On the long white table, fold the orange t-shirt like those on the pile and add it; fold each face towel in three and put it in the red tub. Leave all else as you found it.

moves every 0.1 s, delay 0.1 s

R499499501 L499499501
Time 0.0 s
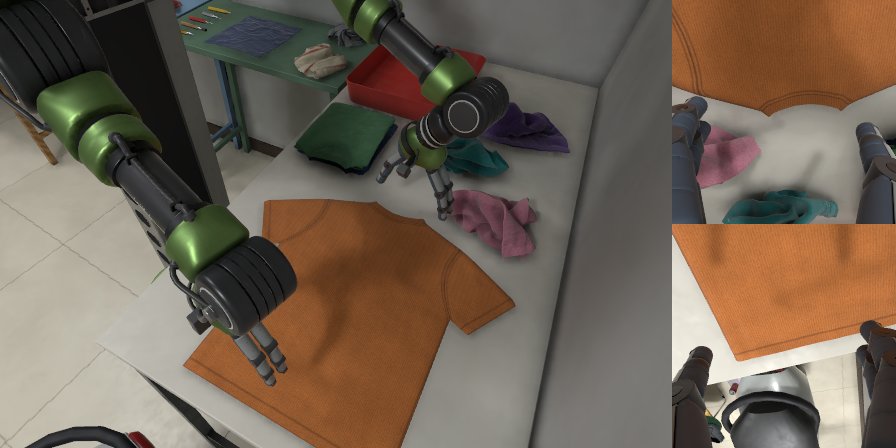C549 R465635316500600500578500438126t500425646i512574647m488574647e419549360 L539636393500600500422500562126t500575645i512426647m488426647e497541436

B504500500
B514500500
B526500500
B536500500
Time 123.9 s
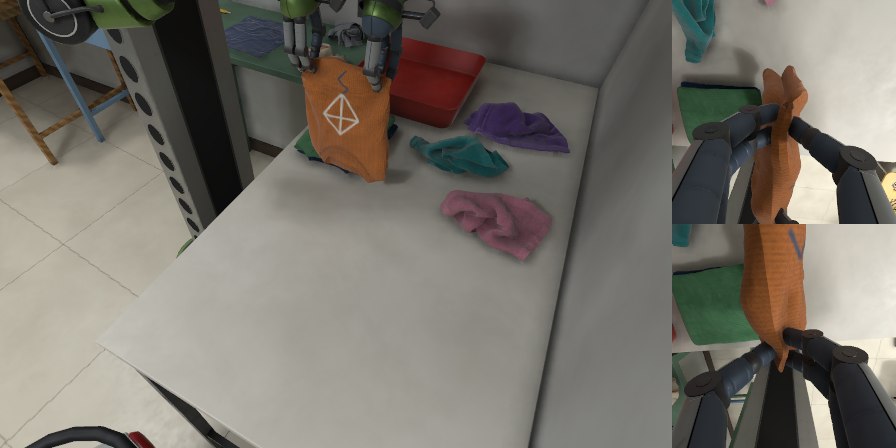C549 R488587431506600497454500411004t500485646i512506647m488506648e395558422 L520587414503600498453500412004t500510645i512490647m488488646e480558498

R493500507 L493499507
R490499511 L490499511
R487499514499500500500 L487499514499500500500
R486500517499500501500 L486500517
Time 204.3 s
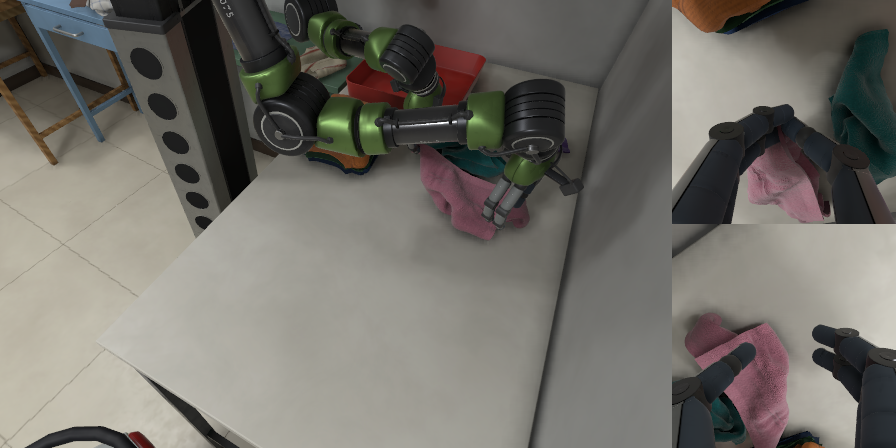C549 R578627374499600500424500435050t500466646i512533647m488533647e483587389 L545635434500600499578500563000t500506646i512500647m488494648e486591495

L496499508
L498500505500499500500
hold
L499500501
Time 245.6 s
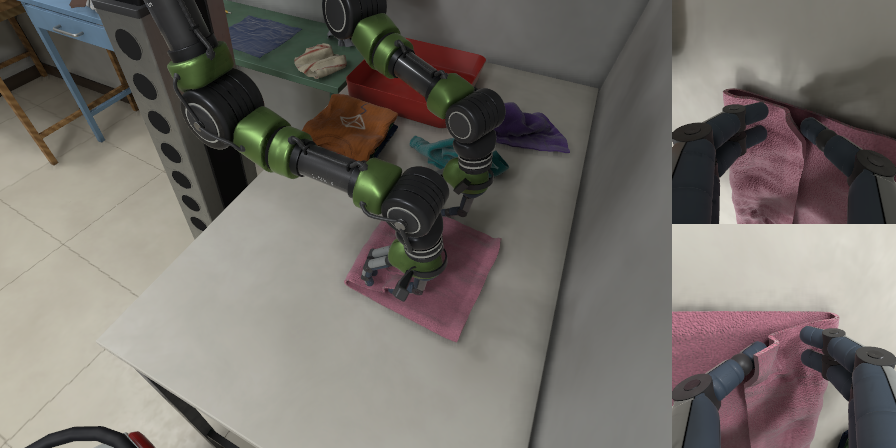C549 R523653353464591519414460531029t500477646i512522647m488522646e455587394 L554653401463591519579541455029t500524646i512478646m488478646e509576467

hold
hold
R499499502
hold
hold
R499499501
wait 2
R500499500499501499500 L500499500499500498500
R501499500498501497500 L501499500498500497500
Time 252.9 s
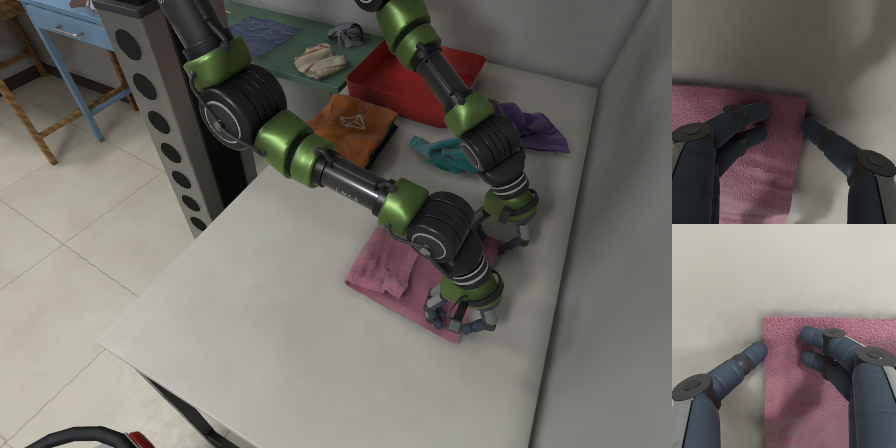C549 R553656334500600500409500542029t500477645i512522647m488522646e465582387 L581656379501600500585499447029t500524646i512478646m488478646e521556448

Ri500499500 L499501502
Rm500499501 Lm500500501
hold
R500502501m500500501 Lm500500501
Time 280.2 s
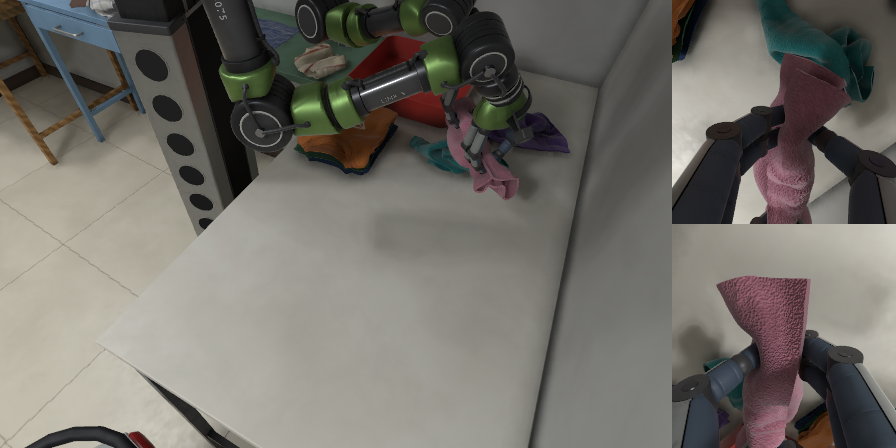C549 R570618398500600499405499468009t500476645i512502646m488502646e471591397 L565618433500600499599500511008t500523644i512499646m488497646e493590491

R516496551501481500500 L492496543501482500500
R515496553501481500500 L492497545501482500500
R514497555501482500500 L492497547501482500500
R513496557501482499500 L491497547500482500500
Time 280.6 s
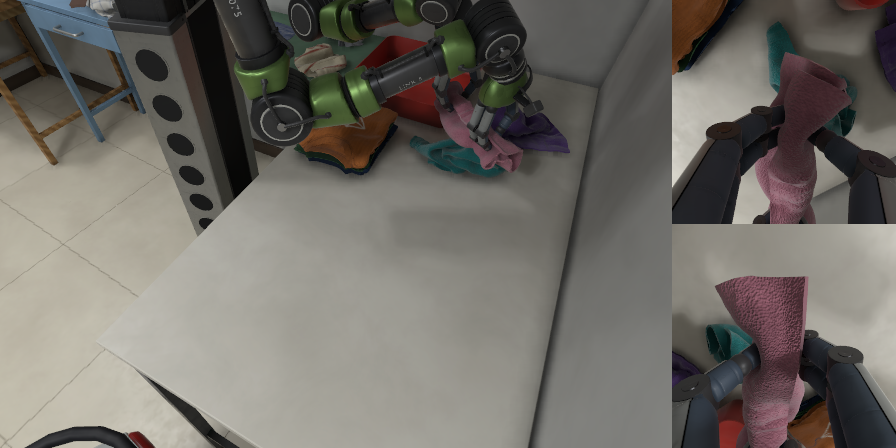C549 R575617414500600500414500449009t500477644i512502646m488502646e478590399 L563617447500600500595500530008t500523644i512499646m488497646e489591497

R511497558500483500500 L491497548500482500500
R510497558500483500500 L491497549500482500500
R509498558500484500500 L490498550501483500500
R508499557501485500500 L490499549501483500500
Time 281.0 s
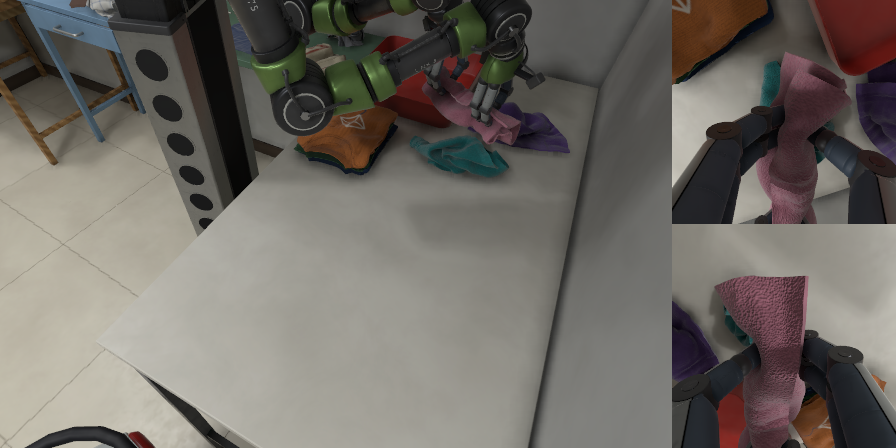C549 R579616433500600499426499433009t500477644i512502646m488502646e485588403 L560616463500600499587501549008t500523644i512499646m488497646e483592503

R507499556501486499500 L490499549501484500500
R506499556501486499500 L490500549500485500500
R504499556500486499500 L490500549500485500500
R502499557500487500500 L490500549501485500500
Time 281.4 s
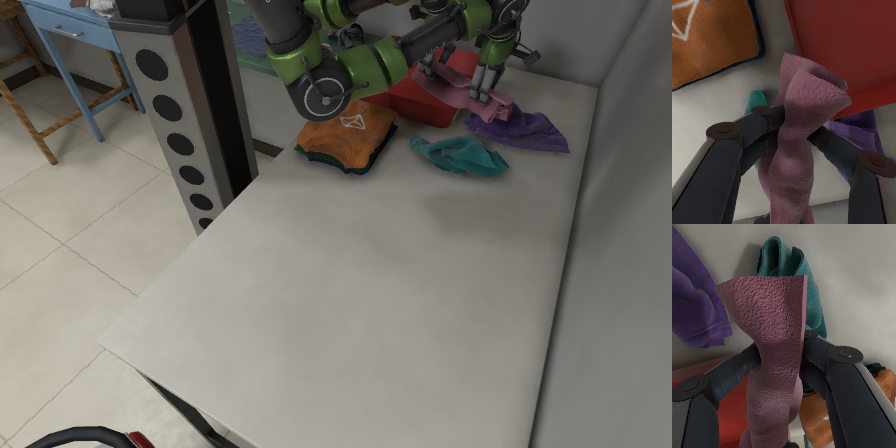C549 R582616451500600500437500422009t500477644i512502646m488502646e492585409 L557616479500600499577501564008t500523644i512499646m488497646e476592508

R502499557501487500500 L490499549501486500500
R501499557501488500500 L490499550501487500500
R501499557501489500500 L490499550501488500500
R500499556500490500500 L490500550501488499500
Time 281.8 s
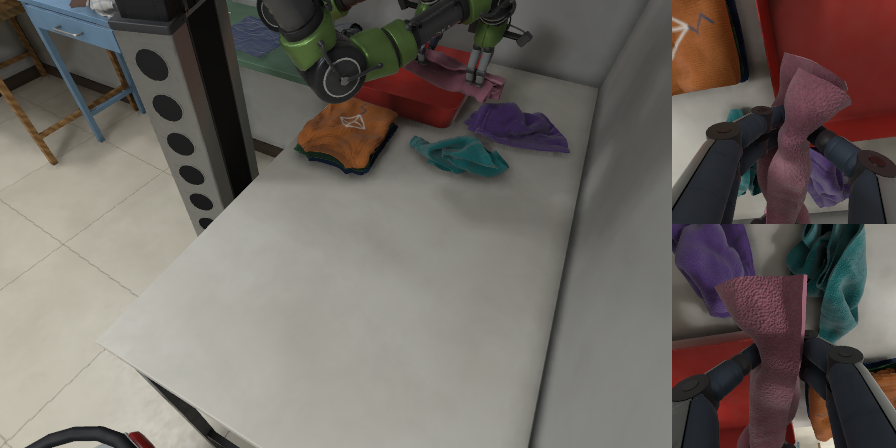C549 R583616470500600500449500414008t500477644i512502646m488502646e498581417 L554616495500600499566501575008t500523644i512499646m488497646e468591511

R501499556500490500500 L491500550501490500500
R501499556500491499500 L492500550501491500500
R501500556501492499500 L493500549501492500500
R501501556501493499500 L494501549501492499500
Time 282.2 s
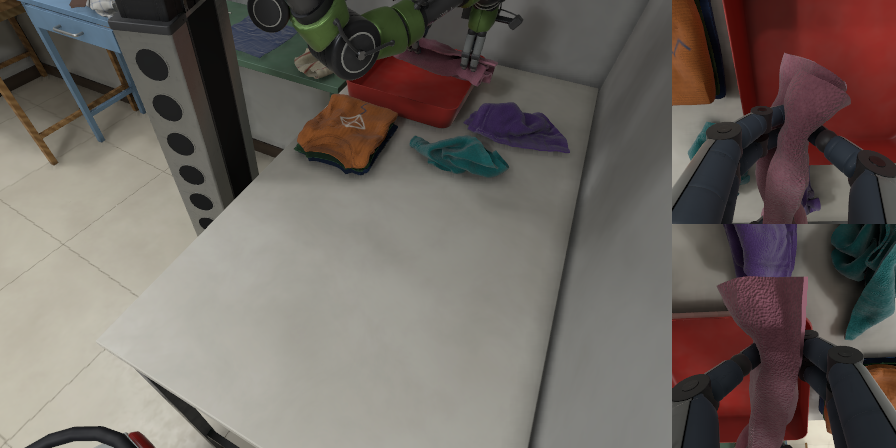C549 R583616489500600499459499409008t500477644i512502646m488502646e503575426 L552616512500600499558501582008t500523644i512499646m488497646e462591509

R501502554501494500500 L495502547501493499500
R501502551501494500500 L496503546501494500500
R501503547501495500500 L496504543501495500500
R500503544501495499500 L497503540501495500500
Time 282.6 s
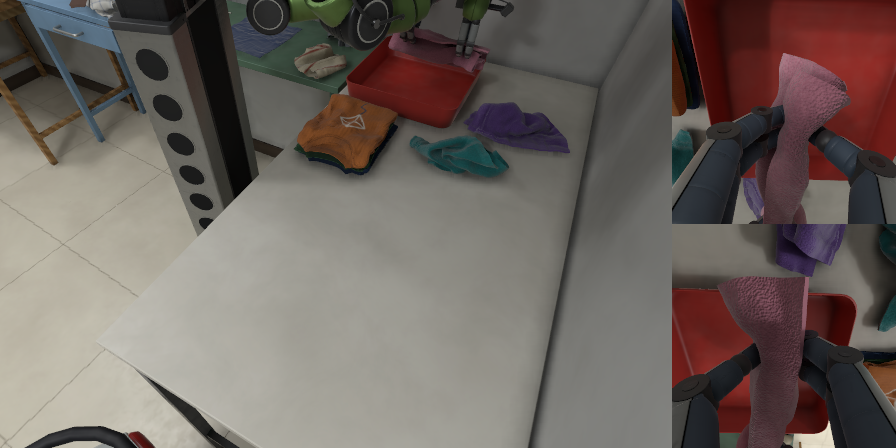C549 R583617507500600499465499406008t500477644i512502646m488502646e509567436 L551617527500600499551500586008t500522644i512499646m488497646e460590504

R500503540 L497503536500496500500
R500503536500497499500 L498503533500496500500
R500502531 L498503529
R500502528500498500500 L499503525501498500500
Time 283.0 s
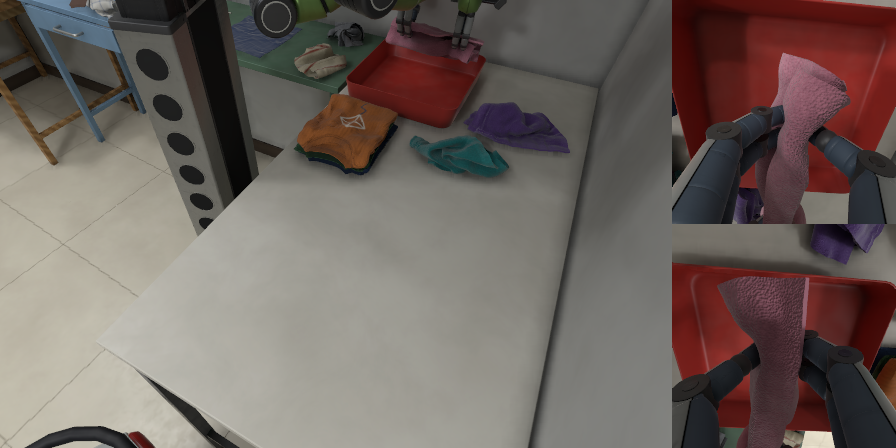C549 R584619520500600499469499405008t500477644i512502646m488502646e513558446 L550619539500600499548501588008t500522644i512499646m488497646e463591501

R500502524501498500500 L499502521
R500501519 L499501517501499500500
R499500512 L499500511
hold
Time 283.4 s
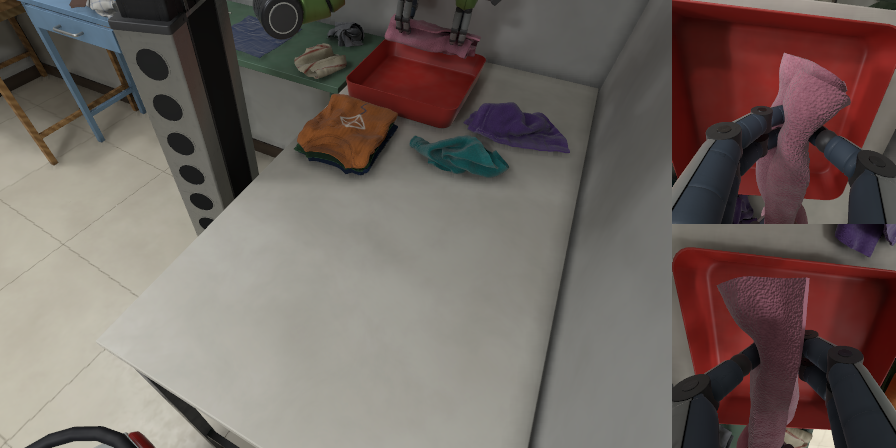C549 R584620528499600500471500404008t500477644i512502646m488502646e517546453 L550620546500600499546501589008t500522644i512499646m488497646e466591500

hold
L498499500
hold
hold
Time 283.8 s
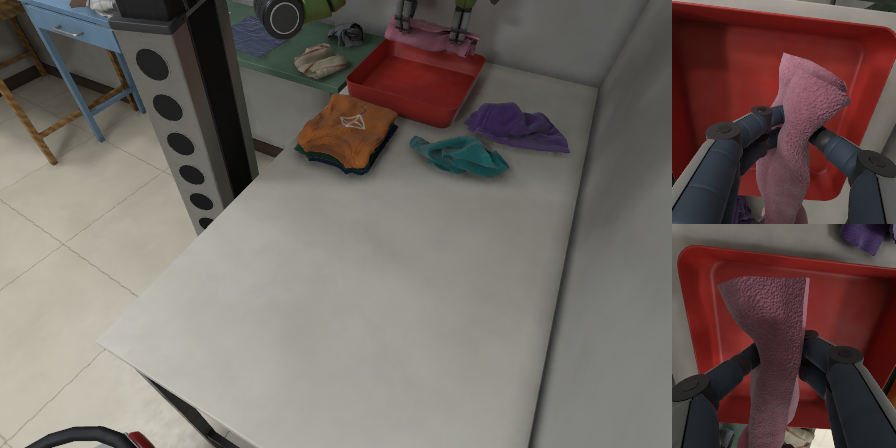C549 R584620529500600500471500404008t500477644i512502646m488502646e518543455 L550620547500600500546500589008t500522644i512499646m488497646e466591500

hold
hold
R498498497 L499499498
R497498496
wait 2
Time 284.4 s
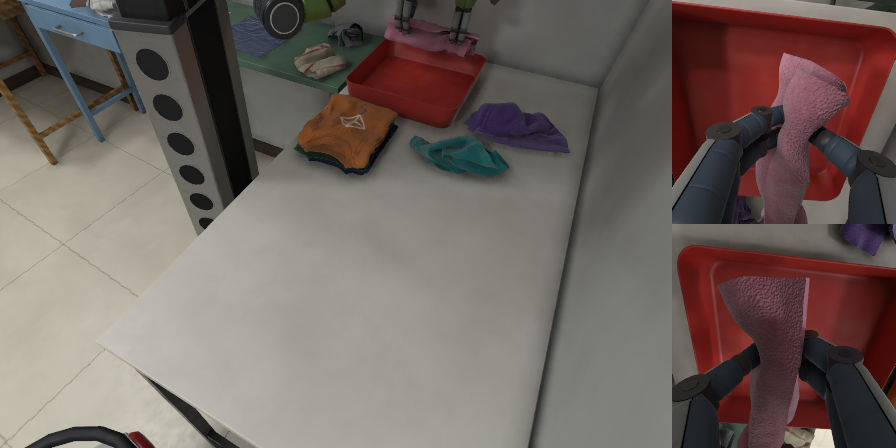C549 R584620529500600500471500404008t500477644i512502646m488502646e517544454 L550620547500600500546500589008t500522644i512499646m488497646e466591500

L498499499
hold
R499499499
hold
R499498503502500498500 L499498503502499498500
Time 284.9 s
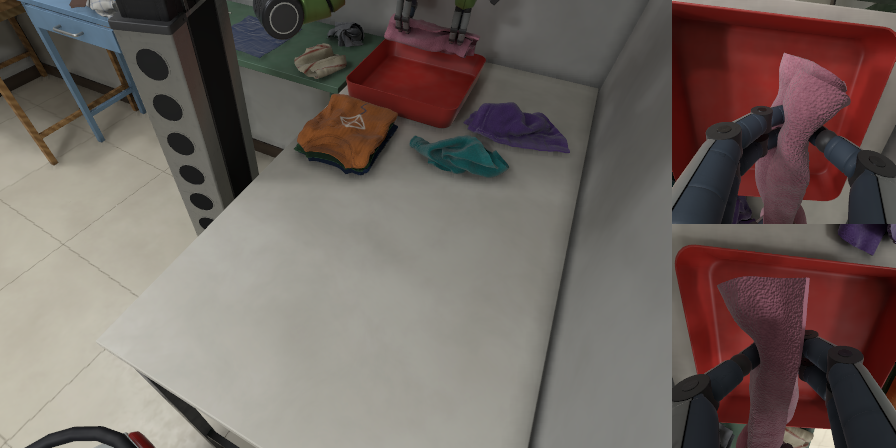C549 R584620529500600500471500404008t500477644i512502646m488502646e517545454 L550620547500600500546500589008t500522644i512499646m488497646e466591500

R499497513506500496500 L499496513507499496500
R499496520509500494500 L499494520510499494500
R499496517508500495500 L498495517
L498497509505500497500
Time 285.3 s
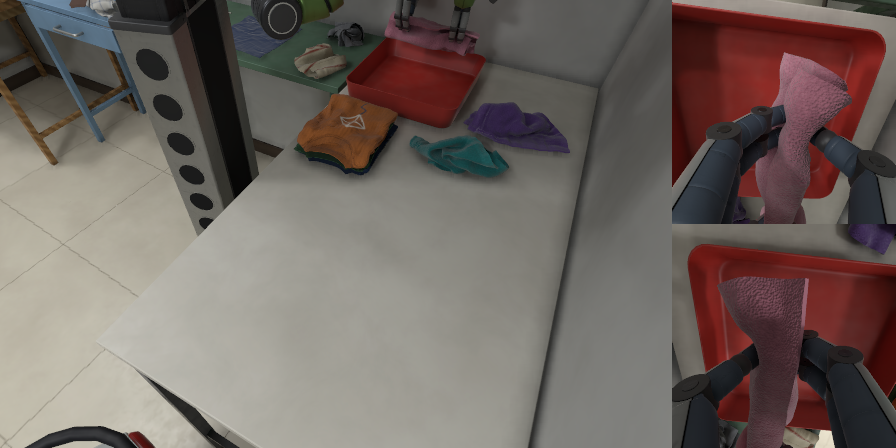C549 R584619532503600505471505405008t500477644i512502646m488502646e516546454 L550619550503600505546494589008t500523644i512499646m488497646e465591499

hold
hold
hold
hold
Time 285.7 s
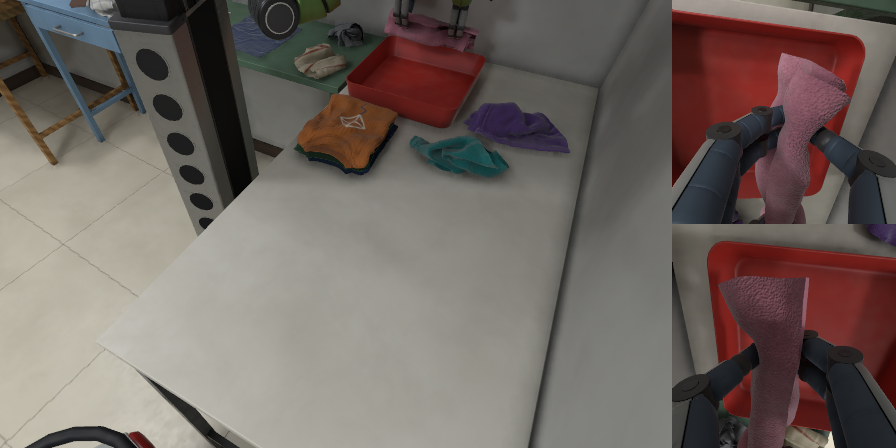C549 R584619535505599509471510405008t500476645i512502646m488501646e515547454 L550619553505599509546489588008t500523644i512499646m488497646e463591499

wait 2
R499501499e501500501 L499502500e502503501
R499508499e501507501 L499508500e502510501
R499517499e501516501 L499517499e502519501
R499526499e501522501 L499526499e501525500
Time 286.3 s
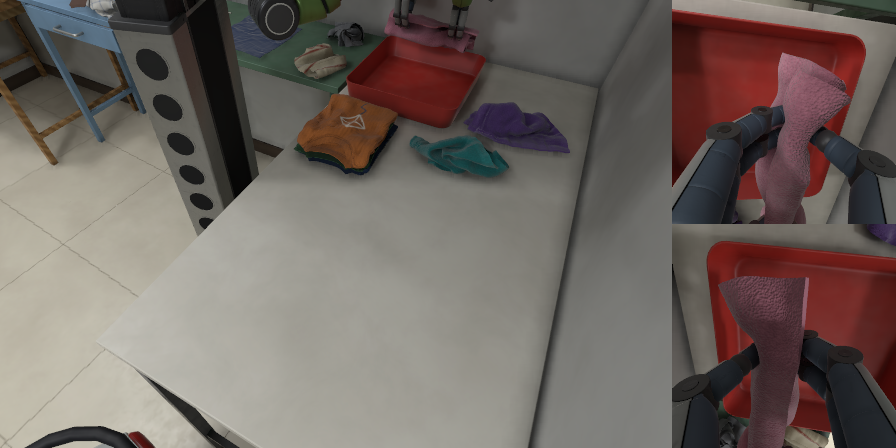C549 R584620535505599509471510405008t500476645i512502646m488501646e515548454 L550620553505599509546489588008t500523644i512499646m488497646e464591499

R499532499e503522502 L499533499e499528500
R499531499e502523502 L498532500e500528500
R498530499e502524502 L498530500e500528500
R498526499e501526501 L498526499e501528500
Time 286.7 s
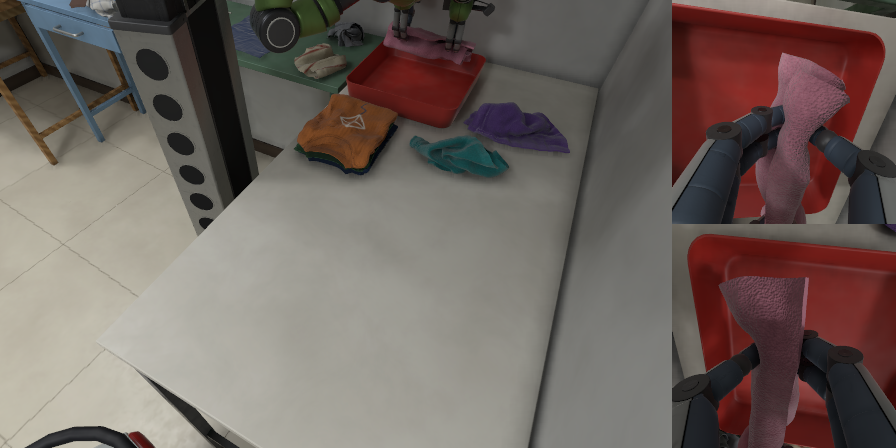C549 R584629535505599509471510405008t500476645i512502646m488501646e516555454 L550629553505599509546489588008t500523644i512499646m488497646e463600499

R498526499e501526500 L498526499e501528501
R499526499e501526500 L499526499e501528501
R499527499e501526500 L499527499e501528501
R499525499e500528500 L499525499e502528501
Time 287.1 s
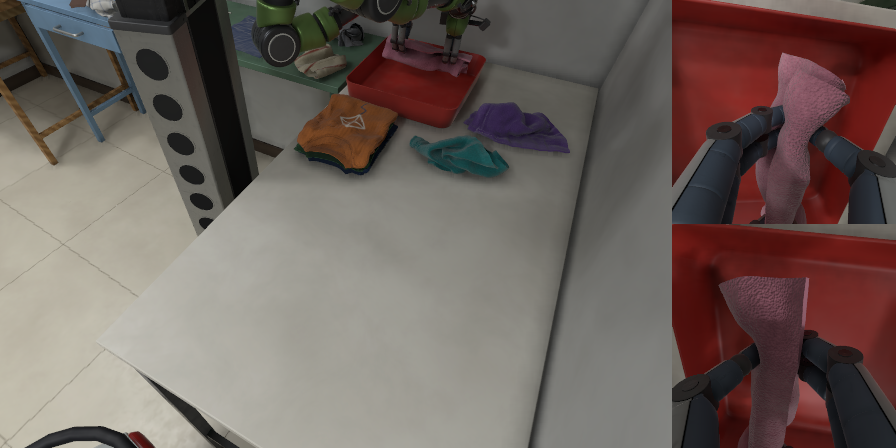C549 R584639535505599509471510405008t500476645i512502646m488501646e516564454 L550638553505599509546489588008t500523644i512499646m488497646e463609499

R499519499e499531498 L499520500e503528501
R499511498e499522498 Le503520501
L499504500
hold
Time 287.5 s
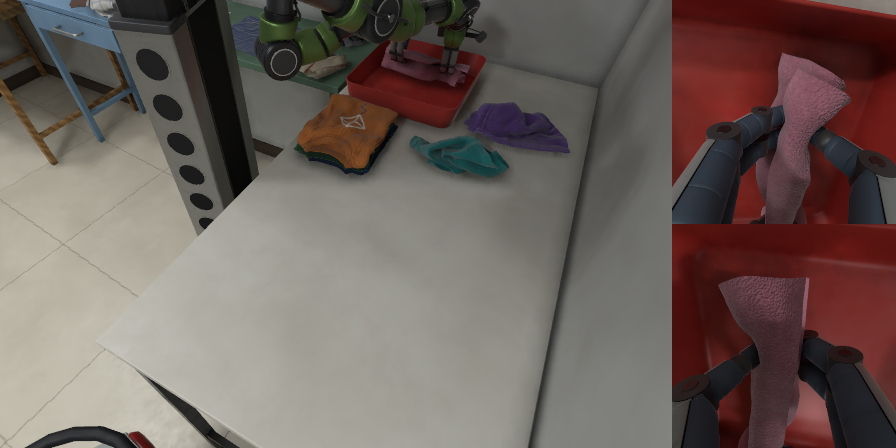C549 R584646535505599509471510405008t500476645i512502646m488501646e515574454 L550646553505599509546489588008t500523644i512499646m488497646e463617499

L498500499
R498500499
hold
hold
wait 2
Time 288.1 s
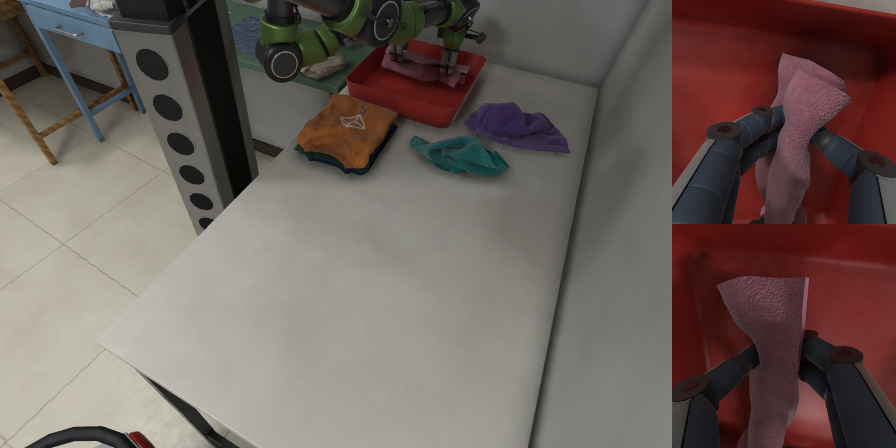C549 R584646535505599509471510405008t500476645i512502646m488501646e515574454 L550646553505599509546489588008t500523644i512499646m488497646e464618499

R498500497 L498501498
R497502496499499500500 L497502496499500501500
R496504494499499501500 L497504495
R496504494498499501500 L496505494498500502500
R496504493 L496505494
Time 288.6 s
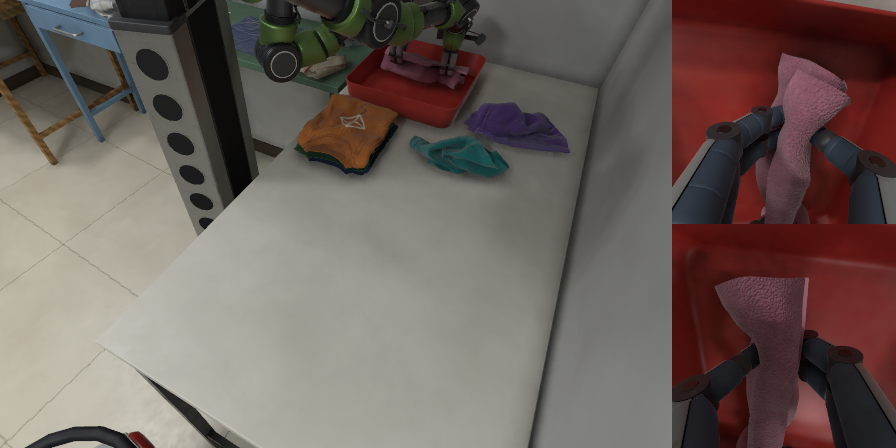C549 R584647534505600508471509405008t500476645i512502646m488501646e515575454 L550647552505600508546491588008t500523644i512499646m488497646e463618499

R496504494499500501500 L496505494498500501500
hold
hold
hold
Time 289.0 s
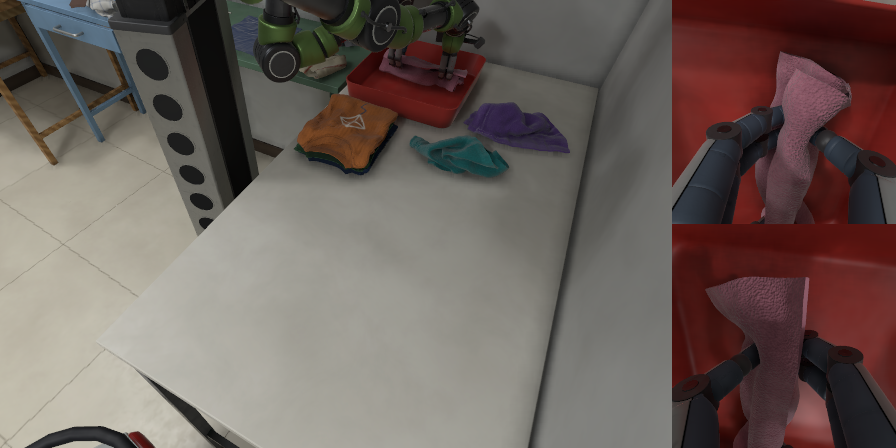C549 R583649532503600507471507405008t500476645i512502646m488501646e515576453 L549649550503600506546493588008t500523644i512499646m488497646e462618499

R498499499
hold
hold
hold
R499499499
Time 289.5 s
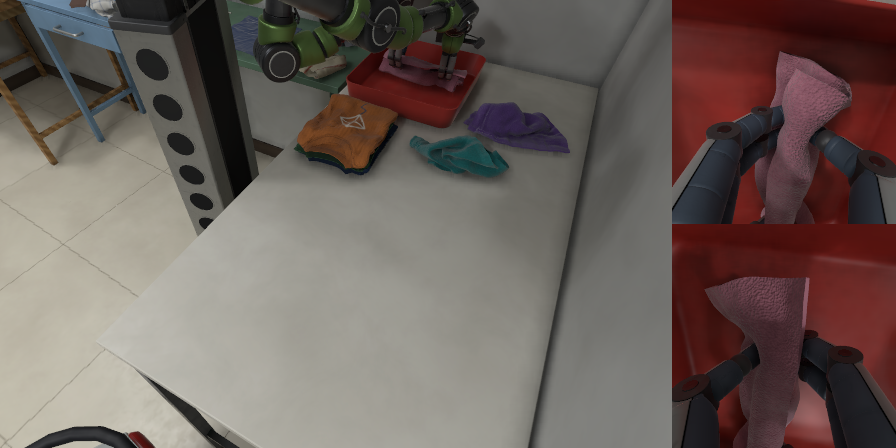C549 R583649532503600507471507405008t500476645i512502646m488501646e515577453 L549649550503600506546493588008t500523644i512499646m488497646e462618499

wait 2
R499499499 L499500499
R499500499 L499501499
R499502499e501500501 L499502499e502504501
R499503499e501502501 L499503500e502505501
R498504499e501504501 L499504500e502507501
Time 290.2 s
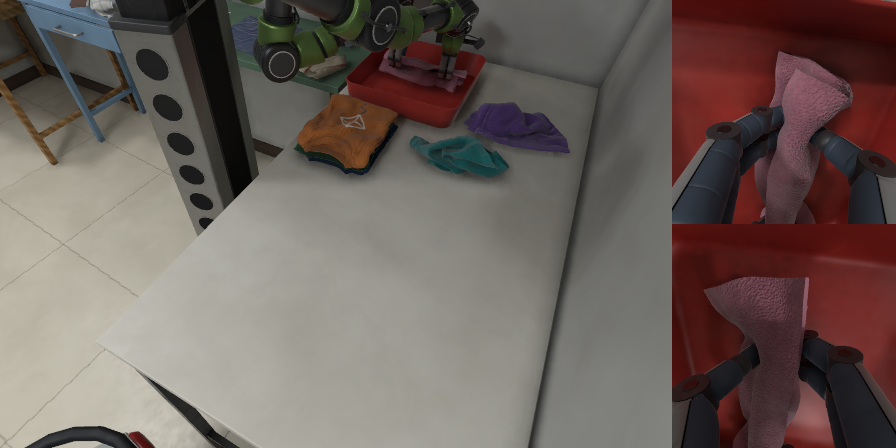C549 R583649532503600507471507405008t500476645i512502646m488501646e515576453 L549649550503600506546493588008t500523644i512499646m488497646e462618498

R498504499e501504501 L499504500e502506501
R498504499e501504501 L499505499e501506501
R499505499e501504501 L499505499e501507501
R499505499e501505501 L499505499e501507501
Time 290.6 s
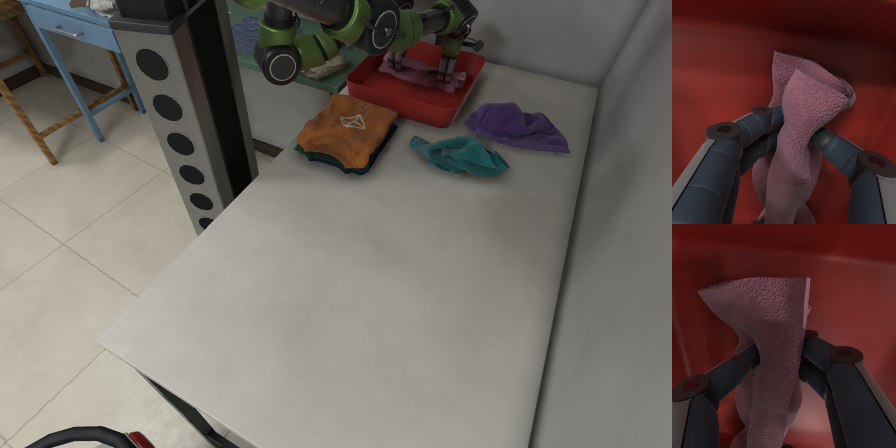C549 R583651532503600507471507405008t500477645i512502646m488501646e515578453 L549651550503600506546493588008t500523644i512499646m488497646e462620499

R499505499e501505501 L499505499e501507500
R499505499e501504501 L499506500e501506500
R499504499e501504501 L499506500e501506500
R499499499e501499501 L499499499e501500500
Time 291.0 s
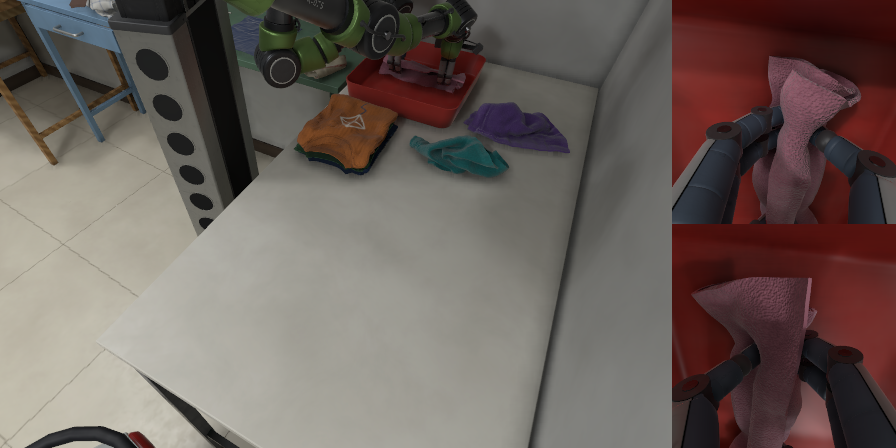C549 R583653532503600507471507405008t500477645i512502646m488501646e515580453 L549653550503600506546493588007t500522644i512499646m488497646e462622499

L499498499
hold
hold
hold
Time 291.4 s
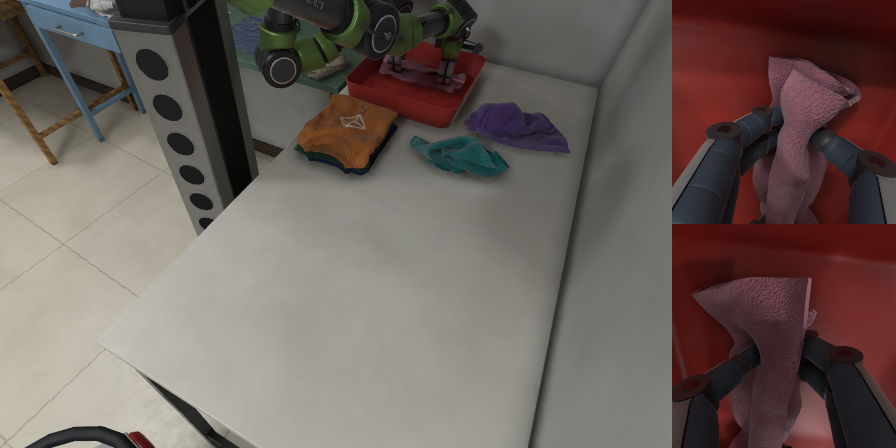C549 R583653532503600507471507405008t500477645i512502646m488501646e515580453 L549652550503600506546493588007t500523644i512499646m488497646e463622499

hold
Rt500508498i500496498m500497498 Lt500492498i500504498m500502498
Rt500497500i500514501m500516501 Lt500504500i500485501m500485501
Rt500485501i500533501m500530502 Lt500516502i500471502m500473502
Rt500481501i500530501m500535501 Lt500519501i500467500m500469501
Rt500482501i500526500m500531500 Lt500520501i500473500m500471500
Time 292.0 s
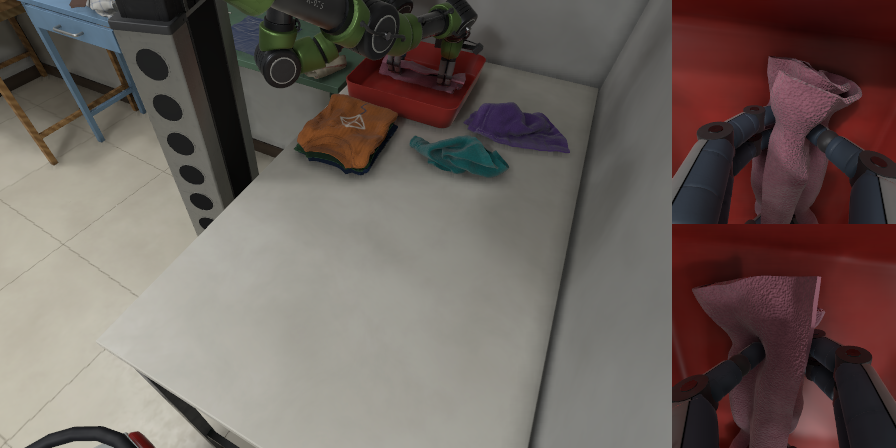C549 R583653532503600507471507405022t500473645i512513647m488513647e515580453 L549652550503600506546493588022t500526645i512488647m488487646e463622499

Rt500491500i500516499m500522498 Lt500509500i500481499m500475498
Rt500497500m500515498 Lt500503500i500490499m500480498
Rm500510498 Lm500486498
Rt500501500m500501500 Lt500499500
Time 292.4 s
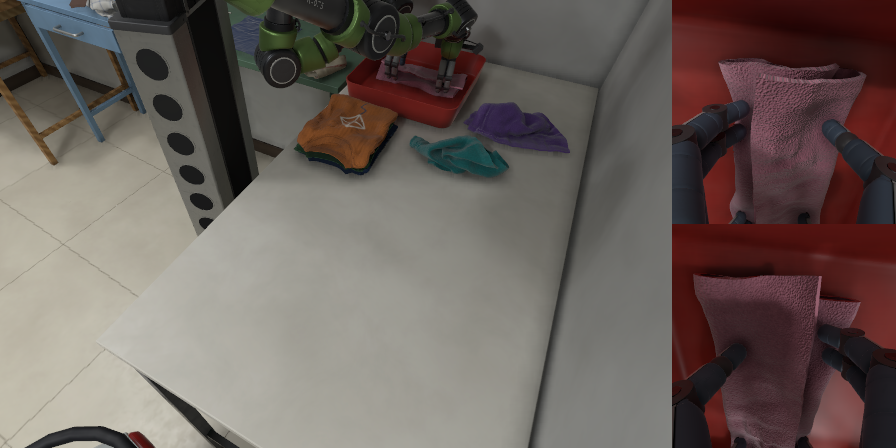C549 R583653532503600507471507405067t500457646i512539647m488543646e515580453 L549653550503600506546493588068t500543646i512461647m488456646e462622499

Rm500495501 Li500501500m500498500
R499500499t500503500i500497500m500496501 L499500500t500495500i500505500m500507502
Rt500507499i500494499m500494500 Lt500491499i500508500m500512502
Rt500509499i500492499m500494500 Lt500488498i500509499m500514501
